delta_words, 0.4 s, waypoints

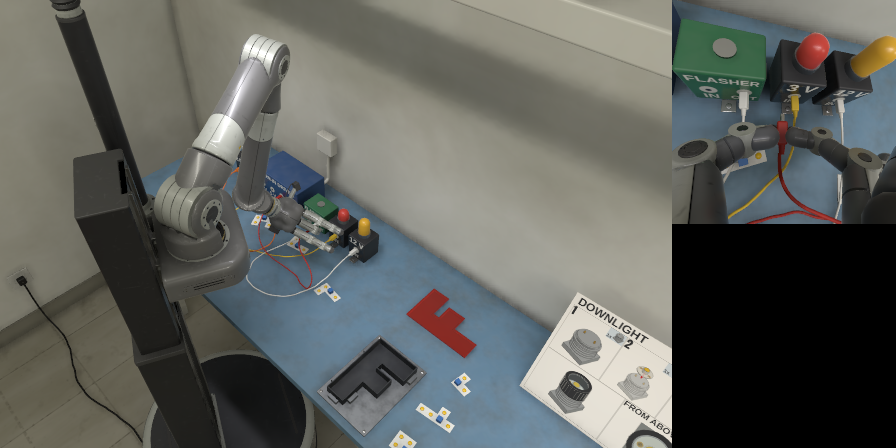R -81 1230 1207, 62 74 26, 62 -27 -74, 5, tips 0 -17 157, 30 126 155, 0 12 160, -30 122 160. Base. Camera 1324, 0 71 71, 100 1 0

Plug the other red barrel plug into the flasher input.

R left 54 down 32 away 58 tipnear 1 ccw 3 tipright 1 close 5t500513493i500499501m500479488r500504496 B500500500
